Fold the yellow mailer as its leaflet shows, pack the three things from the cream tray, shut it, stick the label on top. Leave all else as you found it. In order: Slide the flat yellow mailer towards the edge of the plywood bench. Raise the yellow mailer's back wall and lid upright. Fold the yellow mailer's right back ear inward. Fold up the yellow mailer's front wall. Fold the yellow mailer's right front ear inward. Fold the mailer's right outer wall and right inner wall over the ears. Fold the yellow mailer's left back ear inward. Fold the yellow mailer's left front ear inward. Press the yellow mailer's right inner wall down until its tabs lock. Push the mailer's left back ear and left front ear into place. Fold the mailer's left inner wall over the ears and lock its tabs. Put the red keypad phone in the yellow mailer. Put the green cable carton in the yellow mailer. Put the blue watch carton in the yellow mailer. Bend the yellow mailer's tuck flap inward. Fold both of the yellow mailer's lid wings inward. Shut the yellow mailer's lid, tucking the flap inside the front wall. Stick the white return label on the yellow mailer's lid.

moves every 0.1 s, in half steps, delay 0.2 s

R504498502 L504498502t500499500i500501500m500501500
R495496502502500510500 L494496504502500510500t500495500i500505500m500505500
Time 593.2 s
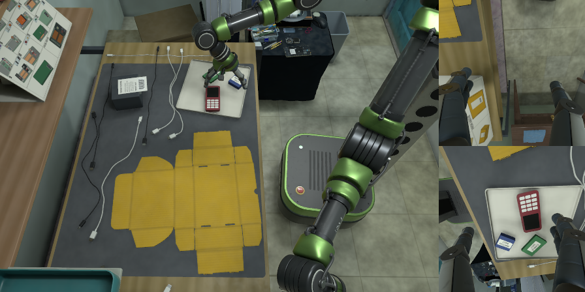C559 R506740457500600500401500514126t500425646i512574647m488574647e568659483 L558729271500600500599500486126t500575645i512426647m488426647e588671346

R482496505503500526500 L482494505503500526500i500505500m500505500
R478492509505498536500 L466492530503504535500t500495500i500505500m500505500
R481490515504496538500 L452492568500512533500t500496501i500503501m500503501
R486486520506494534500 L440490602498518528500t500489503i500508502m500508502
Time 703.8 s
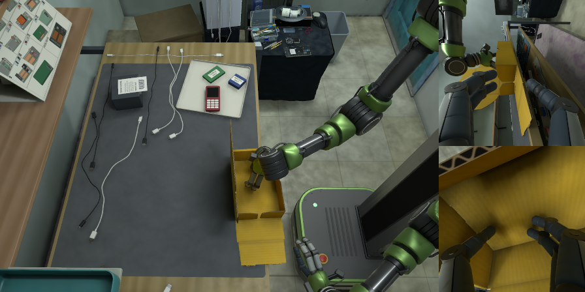C559 R528766374475597501481496402055t500464644i512541645m488533646e611715401 L563765309464509593495599489049t500534646i512467646m488468647e645720315

L498602490531470493500
L478588489529472494500
L452570493525476494500
Rm500501500 L426540493516484496500
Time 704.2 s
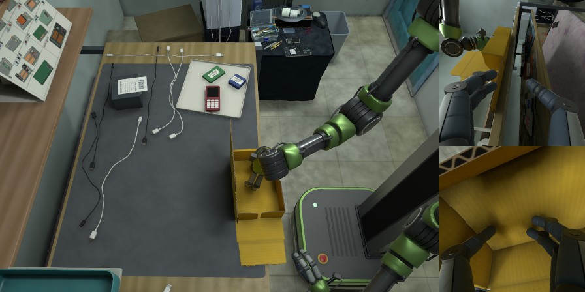C559 R528766374475597501481496402055t500464644i512541645m488532646e611715401 L563782306448492585498600508049t500534646i512467646m488468647e641721311

L414512495
L433480496
L463456498
L485436496492498499500
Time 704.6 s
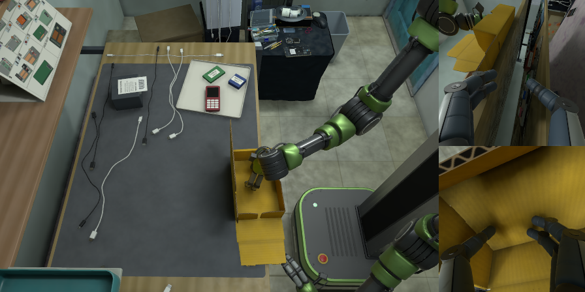C559 R528766374475597501481496402055t500464644i512540645m488533646e611715401 L551787304441485579499598518049t500534646i512467646m488468647e631720302

L491426497484500498500
Rm500499500 L486420502478500499500
L481418509473500498500
L482424515471500498500
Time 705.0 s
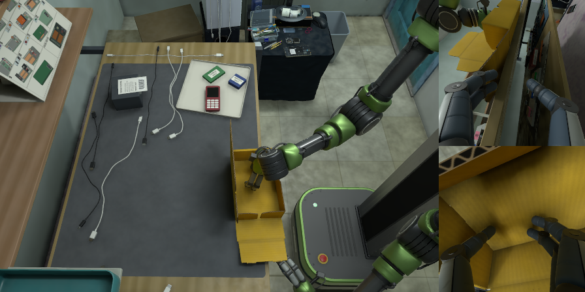C559 R528766374475597501481496402055t500464644i512540645m488533646e611715401 L548777304440490580499599512049t500534646i512468646m488468647e635721306

L483430521473500498500
L478440526480500499500
L472450529488500500500i500498501
Rm500501500 L468460529494500501500
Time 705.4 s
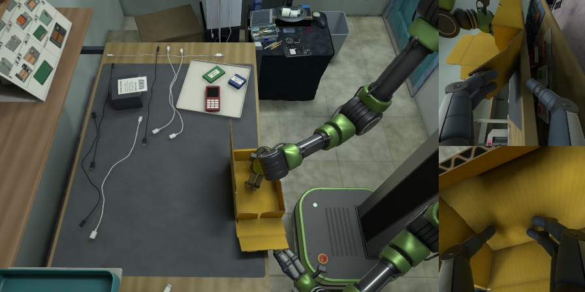C559 R528766374475597501481496402055t500464644i512540645m488532646e611715401 L546764306440504580501600495048t500534646i512469646m488468647e643721312

L472466531
L479468538502504500500
L487466545504508499500i500498500
L489468550506510499500
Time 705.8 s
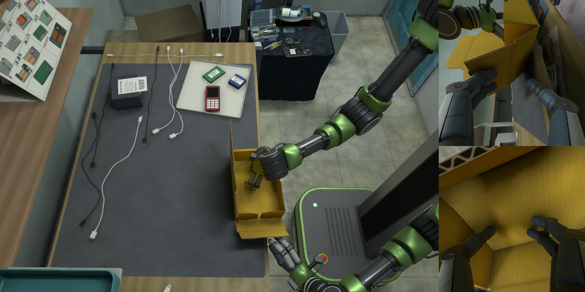C559 R528766374475597501481496402055t500464644i512540645m488533646e611715401 L541757311440507580500600491049t500534646i512468647m488468647e645720313

L492472552506510499500i500497500
Rm500499500 L494476554506510499500
L494480555506510499500
L494486554504510499500
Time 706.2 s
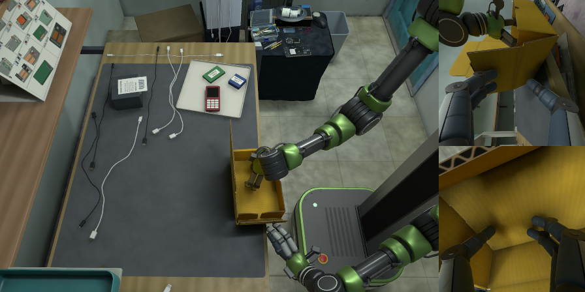C559 R528766374475597501481496402055t500464644i512540645m488533646e611715401 L540752319445505583500600494049t500534646i512468647m488468647e646720313

L493490550500510500500
L494494541490506500500
Rm500501500 L493496535480504499500
L496498529467500499500
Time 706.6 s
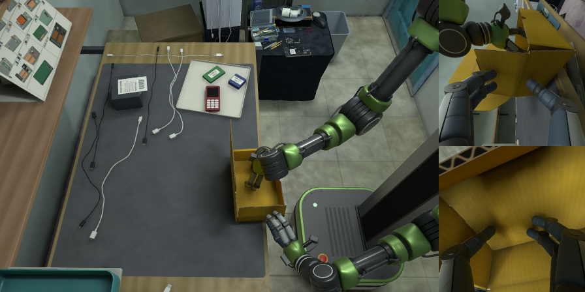C559 R528766374475597501481496402055t500464644i512540645m488532646e611715401 L540749328450504586500600496049t500534646i512467647m488468647e647720312

L495498523459498498500
L497498519455498497500
L496498517455498497500i500501500
L496498517453498499500
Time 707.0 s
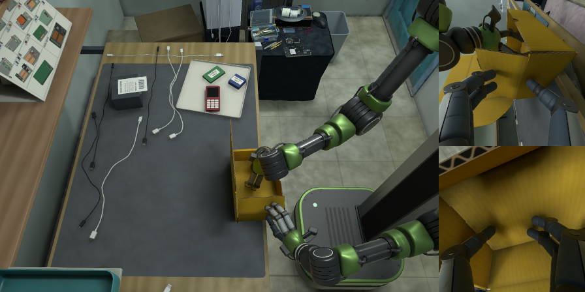C559 R528766374475597501481496402055t500464644i512540645m488533646e611715401 L539749332450520584501597477050t500534646i512466647m488468647e649720312

Rm500499500 L496500517453498499500
L496502517453498499500i500502500
L496504517455498499500
L496506517455498499500
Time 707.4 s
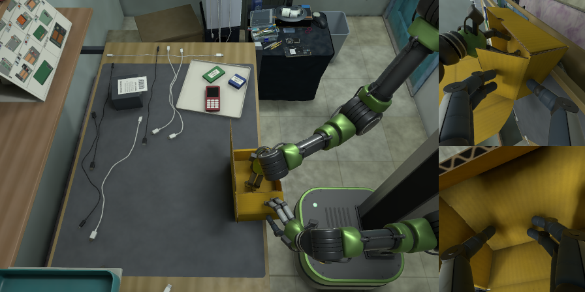C559 R528766374475597501481496402055t500464644i512540645m488533646e611715401 L539748334449542575502588452050t500534646i512466647m488468647e652720310

L496508515457500498500i500502500
L496508515457500498500
Rm500501500 L496508515459498498500i500503500
L496510513464498499500
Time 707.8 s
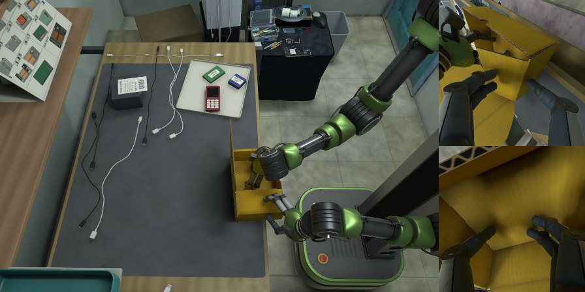C559 R528766374475597501481496402055t500464644i512540645m488532646e611715401 L539749336449560561503573431050t500534646i512466647m488468647e651720308

L496512511466498501500
L495516509470500501500
L495518509472500500500
L497526509478498499500i500503500
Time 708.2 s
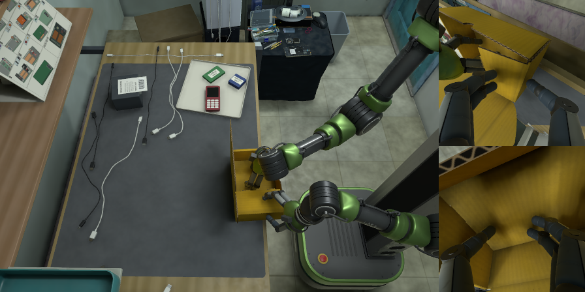C559 R528766374475597501481496402055t500464644i512540645m488533646e611715401 L539751338448572546504556417049t500534646i512467647m488468647e649720306

Rm500499500 L497536507484498502500
L498546500500498502500
L497548496513498504500
L497536494514498502500i500501501
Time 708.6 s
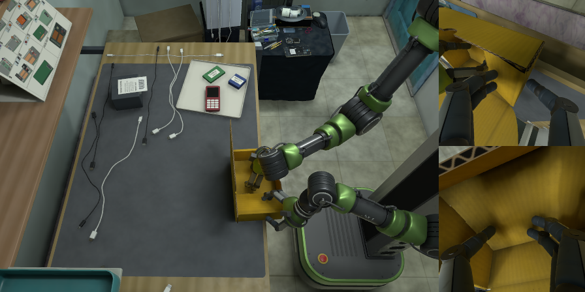C559 R528766374475597501481496402055t500464644i512540645m488533646e611715401 L539755338447577537504546411048t500534646i512469647m488468647e647720306

Li500500501
hold
Rm500501500 Li500501500
hold
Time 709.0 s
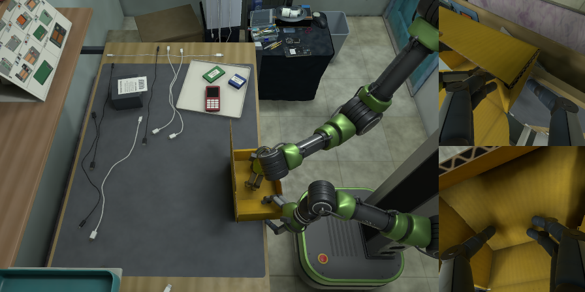C559 R528766374475597501481496402055t500464644i512540645m488532646e611715401 L539760338446573542504552415049t500534646i512468647m488468647e650720305

hold
R503520506497488496500 L497508505485502496500t500495500m500506500
R503504506495480495500 L495510507473502494500i500501500
R501488506493472493500 L496510511463502494500t500495500
R499466506491470495500 L495510509461500494500t500495500m500501500
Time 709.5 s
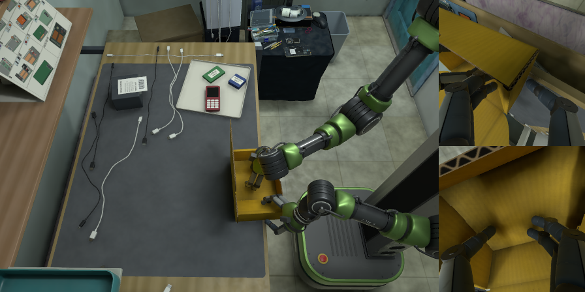C559 R528766374476597500484496401054t500465644i512540645m488533646e611715402 L539761338447575539504549413046t500532646i512467647m488470647e650720305

R499430504484472498500t500497502i500500501m500503501 L499506504471500494500t500495500
R503400508474474502500t500495501m500503500 L502504500483500496500t500491498i500508499m500508498
R506396525470478505500 L502506498487502496500t500484494i500516496m500516495
R505424532476484504500t500498500m500501500 L502506498489502496500t500477490i500522494m500522493
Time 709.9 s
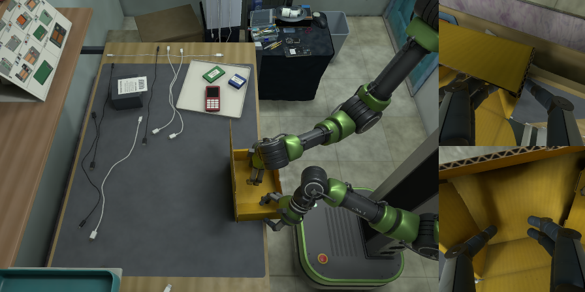C559 R528760374480597490499490401052t500466645i512535646m488534647e613716404 L538762338450583524505531405040t500527646i512467647m488472647e644721306

R504460524486492504500 Li500518495
Lt500483494i500514496m500519494
Lt500486495i500512497m500517495
R502500500500500500500 Lt500491498i500507499m500512497
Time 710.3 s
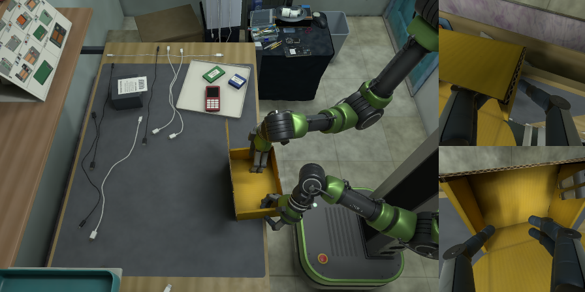C559 R528747378479595476508477403056t500463646i512536647m488536647e616717408 L539763338452585520505525403019t500516642i512479644m488481645e642721307

hold
Lt500490497
R502498500 Lt500488496i500508498m500513496
hold
R502498500 L502498500
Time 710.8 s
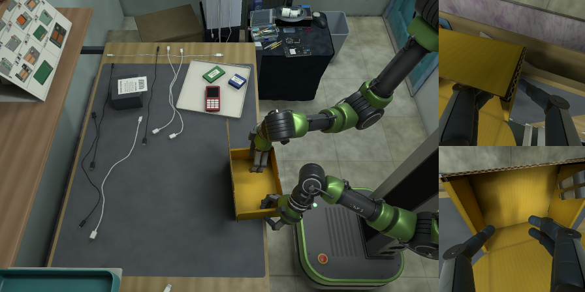C559 R528747378479595476508477403056t500463646i512536647m488536647e616717408 L539763338452585520505525403019t500517643i512479645m488482645e642721307

hold
Lt500488496i500509497m500514495
hold
R501498504498500500500
R501496506 L504500499498500498500
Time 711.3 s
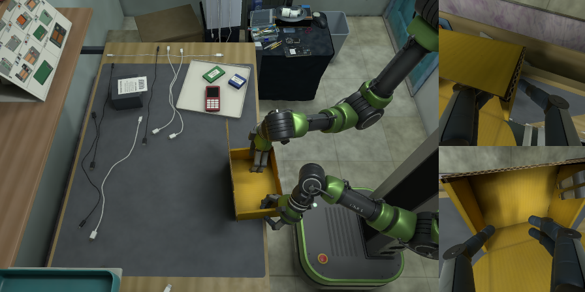C559 R528747378479595476508477403056t500463646i512536647m488536647e616717408 L539763338452585520505525403019t500517643i512480645m488482646e642721307

R501494508496498503500
R503492508
R503492508 L504500501498500498500
R503488518494498503500 L504502499493500497500
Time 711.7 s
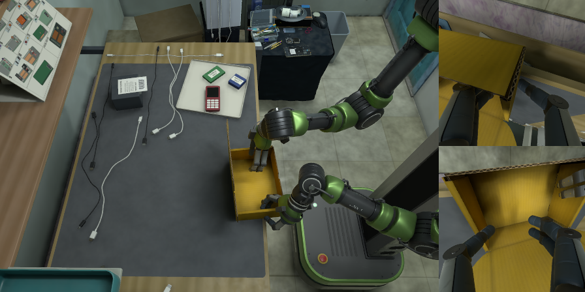C559 R528747379479594475509476403056t500463646i512536647m488536647e616717409 L539763338453586519505524403019t500516643i512480645m488482646e642721307

R502478540486496504500 L500506500482502489500
R502470566483492505500 L498508498471502482500
R504474582486494502500 L496510499464502479500
R503484589495496497500 L498512498466502479500t500484494i500511496m500515495
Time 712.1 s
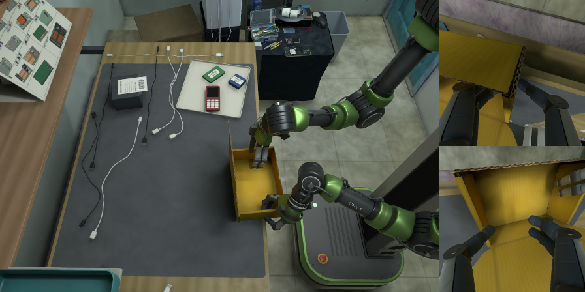C559 R528745382478593471511473404056t500463646i512536647m488536647e618718411 L539764337455588516505520402019t500517644i512480645m488482645e640721308

R503502585509500491500 L499512494t500482492i500513496m500516495
R500522569518502485500 L500512490489500492500t500479490i500515495m500517495
R498550541524504482500 L500514486i500514496m500516496
R500562516522504483500 L502514486495500497500
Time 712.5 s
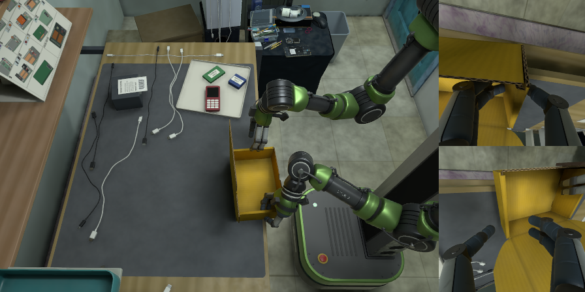C559 R529742396480592466513468406056t500463646i512536647m488536647e620719415 L539764338464593501505503400019t500518644i512480645m488484643e632720312

R500548502 Lt500478490i500515496
R499522496507502495500
R499506496
hold
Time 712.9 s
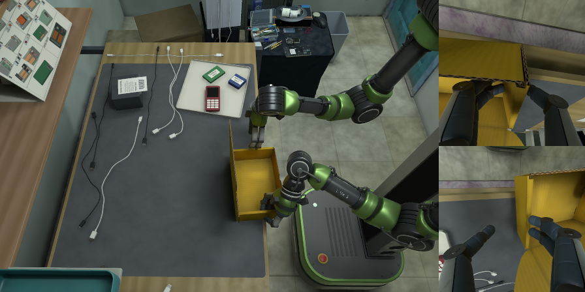C559 R529750402488597477508478403056t500463646i512536647m488536647e617718414 L539764337465594500505502400018t500517644i512480645m488483644e632720312

L502514490
hold
Ri500498500
Ri500497500
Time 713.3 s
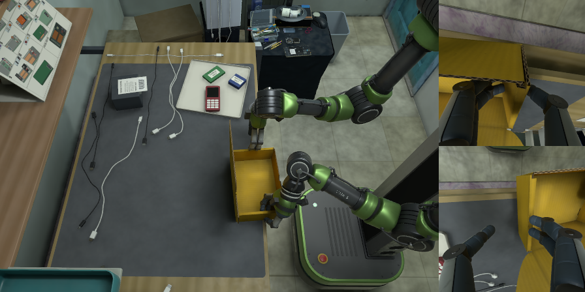C559 R529751402489597478508479403057t500463646i512537647m488536647e617718414 L538764337465594500505502400018t500517644i512480645m488483644e632720312

L503512491504500497500
Ri500496499 L505510491516500498500
Ri500495499 L504508489524500498500
L504508489528500500500
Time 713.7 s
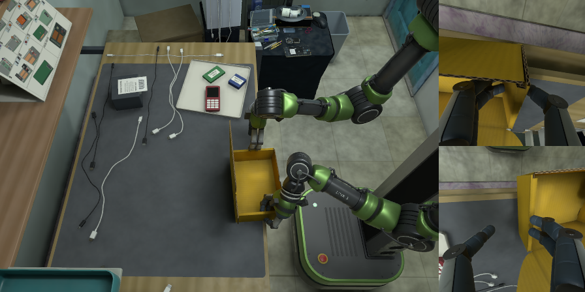C559 R529751402489597478508479403057t500463646i512538647m488536647e617718414 L538764336465594502505504400018t500517644i512480645m488483644e632721312

L505506491520500499500
Ri500494500 Lt500481491i500516494m500519494
hold
Ri500493500 Li500517493m500521492
